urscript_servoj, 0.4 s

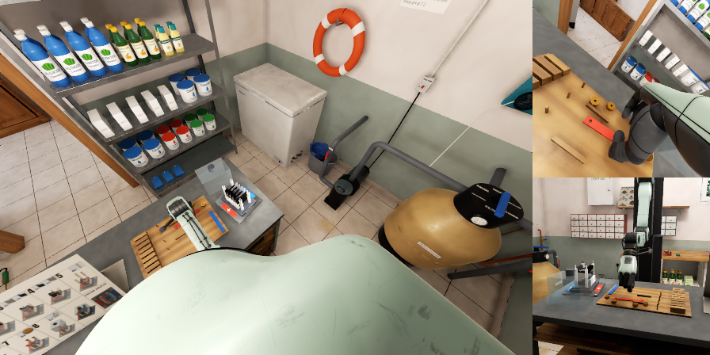R joints 0 11 85 2 -59 -3, 661 26 61, 0 0 -100, 100 4 0, 17, tips 22 31 129, 23 82 130, 8 52 89, -13 48 80. Torso joints 831. Base. Camera 83 -49 940, 43 -39 -82, -67 -74 0
servoj([-0.0024, 0.1949, 1.4754, 0.0275, -1.0249, -0.0488])
rq_move(218)
set_thumb([0.022, 0.031, 0.129])
set_index([0.023, 0.082, 0.130])
set_middle([0.008, 0.052, 0.089])
set_ring([-0.013, 0.048, 0.080])
set_torso([0.831])
set_base([0.000, 0.000, 0.0000])

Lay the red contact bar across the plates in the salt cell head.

servoj([-0.0062, 0.1963, 1.4203, 0.0197, -0.9740, -0.0357])
set_thumb([0.022, 0.031, 0.128])
set_index([0.022, 0.082, 0.130])
set_middle([0.008, 0.053, 0.089])
set_ring([-0.013, 0.049, 0.079])
set_base([0.000, 0.000, 0.0001])
